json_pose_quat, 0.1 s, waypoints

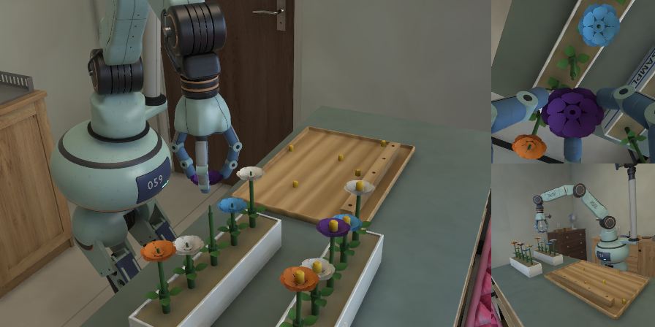R 465 -334 264, 0 0 -100, 100 -3 0, 49, tips 0 -33 147, 28 16 147, -29 16 146. Base. Camera 918 -985 699, -44 77 -46, 87 48 -3
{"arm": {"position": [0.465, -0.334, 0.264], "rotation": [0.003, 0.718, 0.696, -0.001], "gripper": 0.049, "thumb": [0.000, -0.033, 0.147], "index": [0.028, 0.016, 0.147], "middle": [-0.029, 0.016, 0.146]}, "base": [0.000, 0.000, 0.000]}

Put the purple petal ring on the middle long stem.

{"arm": {"position": [0.460, -0.325, 0.218], "rotation": [-0.005, 0.718, 0.696, 0.001], "gripper": 0.035, "thumb": [0.000, -0.031, 0.146], "index": [0.024, 0.014, 0.145], "middle": [-0.026, 0.015, 0.145]}, "base": [0.000, -0.001, 0.000]}
